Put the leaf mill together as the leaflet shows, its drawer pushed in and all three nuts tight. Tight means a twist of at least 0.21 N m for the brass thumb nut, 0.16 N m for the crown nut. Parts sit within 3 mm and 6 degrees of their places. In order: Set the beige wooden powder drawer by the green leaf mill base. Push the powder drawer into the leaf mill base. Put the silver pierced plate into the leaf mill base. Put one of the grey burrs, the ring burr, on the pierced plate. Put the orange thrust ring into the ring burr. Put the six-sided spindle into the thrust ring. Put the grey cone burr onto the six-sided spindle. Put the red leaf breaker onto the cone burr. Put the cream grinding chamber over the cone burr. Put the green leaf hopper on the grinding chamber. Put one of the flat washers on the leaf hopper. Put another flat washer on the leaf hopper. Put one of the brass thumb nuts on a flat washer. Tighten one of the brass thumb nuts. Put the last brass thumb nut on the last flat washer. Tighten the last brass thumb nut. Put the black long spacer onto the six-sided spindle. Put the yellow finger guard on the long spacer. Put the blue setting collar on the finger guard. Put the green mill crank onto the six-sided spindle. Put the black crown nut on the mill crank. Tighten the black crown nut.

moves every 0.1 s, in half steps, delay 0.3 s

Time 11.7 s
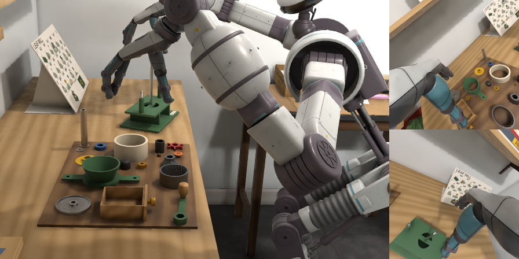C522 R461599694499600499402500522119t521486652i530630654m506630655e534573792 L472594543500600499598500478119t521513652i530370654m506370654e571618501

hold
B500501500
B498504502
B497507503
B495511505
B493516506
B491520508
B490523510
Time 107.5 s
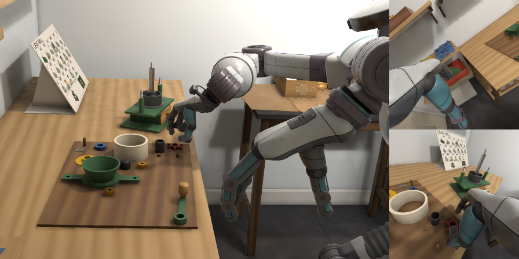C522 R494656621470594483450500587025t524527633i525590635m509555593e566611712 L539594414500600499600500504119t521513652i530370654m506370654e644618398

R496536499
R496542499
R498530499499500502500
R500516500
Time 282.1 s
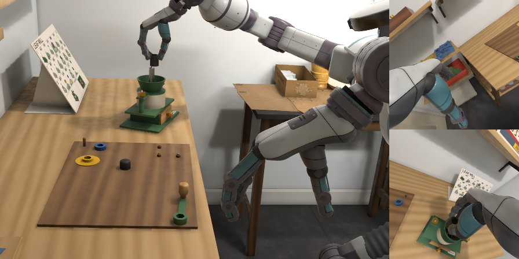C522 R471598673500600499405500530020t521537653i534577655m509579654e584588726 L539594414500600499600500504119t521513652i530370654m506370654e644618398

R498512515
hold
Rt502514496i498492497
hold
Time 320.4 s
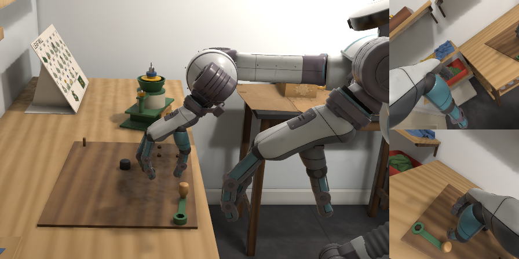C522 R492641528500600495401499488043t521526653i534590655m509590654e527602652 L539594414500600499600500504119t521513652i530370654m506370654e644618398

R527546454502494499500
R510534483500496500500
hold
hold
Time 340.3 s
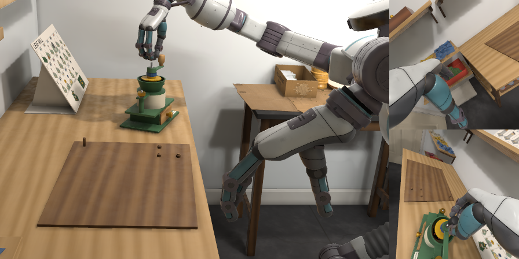C522 R468603686500600499440499420023t521536653i534579654m509580655e582592725 L539594414500600499600500504119t521513652i530370654m506370654e644618398

R503510495502500508500e517500510
R502508499e510498506
hold
hold
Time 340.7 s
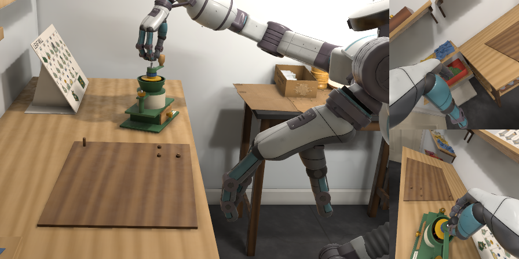C522 R469604685497600501440499420023t521536653i534579654m509580655e584592726 L538594414500600499600500504119t521513652i530370654m506370654e644618398

hold
hold
R500502500
R500506500
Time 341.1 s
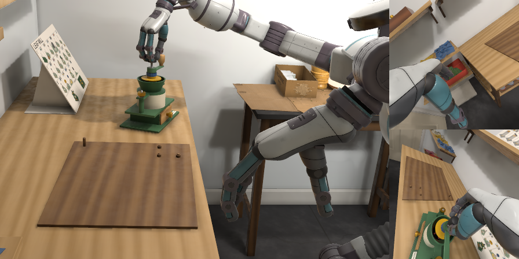C522 R469605685496600501440498420023t521536653i534579654m509580655e585592727 L539594414500600499600500504119t521513652i530370654m506370654e644618398

R500508500
R500508500
hold
hold
R500500500
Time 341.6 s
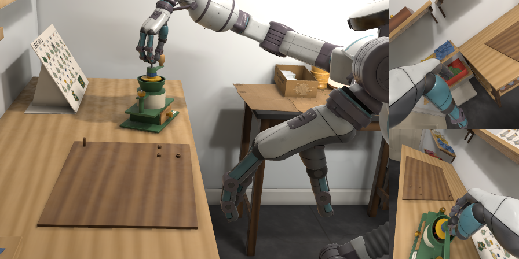C522 R469605685496600501440498420023t521536653i534579654m509580655e586592727 L539594414500600499600500504119t521513652i530370654m506370654e644618398

hold
hold
R500510500498500501500t502519494i499493498m499488496
R500518500498502499500t502521493i499492497m499487495
R501518502498510499500t502523493i498491497m499486495
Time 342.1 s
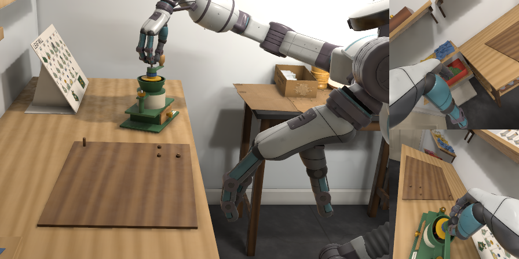C522 R469606685496600501440498420023t521536653i534579654m509580655e586593727 L539594414500600499600500504119t521513652i530370654m506370654e644618398

R500508500500520500500
R500502500500528500500
R500502500500534500500
R500502500500536500500
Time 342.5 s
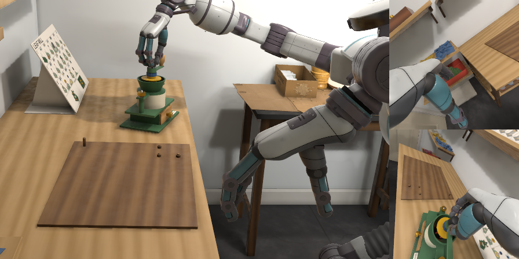C522 R469609685496600500437498423021t522537653i534578654m509580655e587594728 L538594414500600499600500504119t521513652i530370654m506370654e644618398

R500502500500536500500
R500502500500536500500
R500502500501536502500
R500502500501536502500
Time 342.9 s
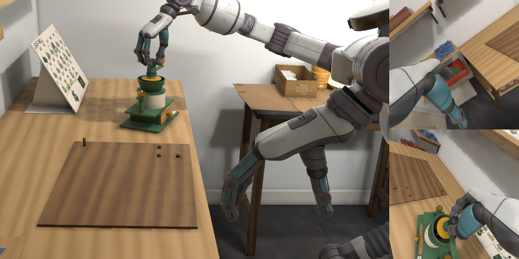C522 R468609685497600501421498439022t521537653i533578654m508580655e591593730 L539594414500600499600500504119t521513652i530370654m506370654e644618398

R501502502500536500500
R499502502500536500500e509494504
R499502502500534500500
R499502502500528500500
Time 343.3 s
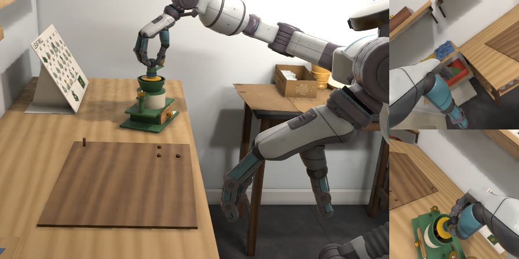C522 R468609685496600502408497461022t521537653i533578654m508580655e594593731 L539594414500600499600500504119t521513652i530370654m506370654e644618398

R499504502500522500500t501517495i499493498m500489496
Rt500506499i500498500m500496499
Rt500499500i500501500m500501500
hold
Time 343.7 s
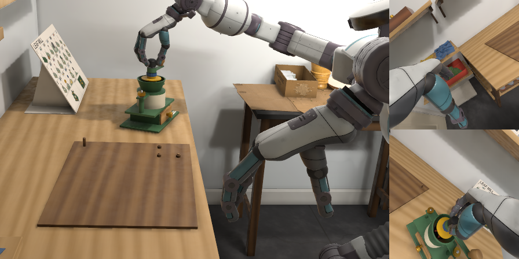C522 R468609685497600502402497482022t522537653i533578654m508580655e595592732 L539594414500600499600500504119t521513652i530370654m506370654e644618398

Ri500501500m500501500
R501502502500500500500t500499500i500501500m500501500
Rt500498500i500503500m500503500
Rt499493500i500508500m500507500
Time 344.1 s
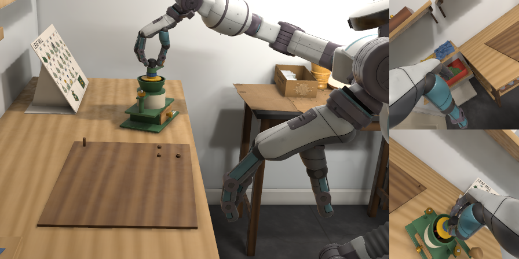C522 R468609685497600502401497485025t522535653i534580654m509582655e595592732 L539594414500600499600500504119t521513652i530370654m506370654e644618398

Rt499490500i499513500m500509500
Rt500492500i500508500m500507499
Ri500503500
hold
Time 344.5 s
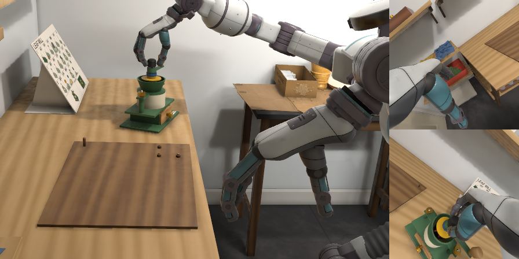C522 R468609685497600502401497485035t521531653i534586654m509586655e595592732 L539594414500600499600500504119t521513652i530370654m506370654e644618398

R500500500501500498500
R494504500502500485500
R489506499503500470500
R485508498503500462500e424482462
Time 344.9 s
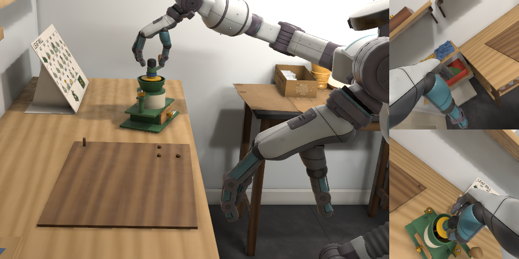C522 R468609685497600502401497485046t521525653i534591654m509592654e595592732 L539594414500600499600500504119t521513652i530370654m506370654e644618398

R485508498504502460500e421478457
R487506497504502460500e424478454
R486506495505500464500
R481502484504500476500
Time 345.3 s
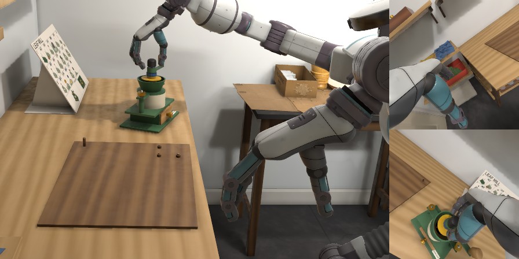C522 R467611685516599504402517486046t521525653i534591654m509592654e586591727 L538594414500600499600500504119t521513652i530370654m506370654e644618398

R476502471
R473500468
R471500477
R466500490t500507499
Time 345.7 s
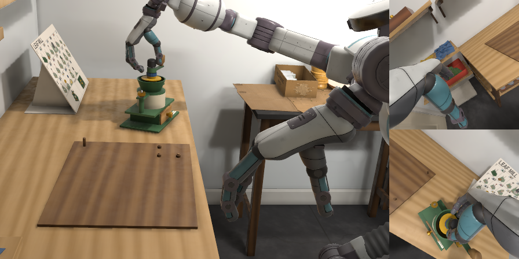C522 R465611684537593505408537487048t521523653i534591654m509592654e572587718 L539594414500600499600500504119t521513652i530370654m506370654e644618398

R464500505t498508499
R470502520t496509499
R478502533t493509499
R490502542t490505499
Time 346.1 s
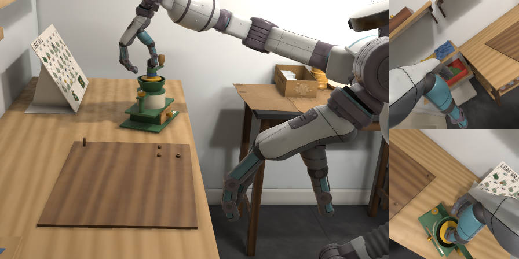C522 R460611679537593506408537487051t526520654i534591654m509592654e566587714 L539594414500600499600500504119t521513652i530370654m506370654e644618398

R504502547t486501499
R519504541t488494500
R528502530t492489501
R534500510t497488502
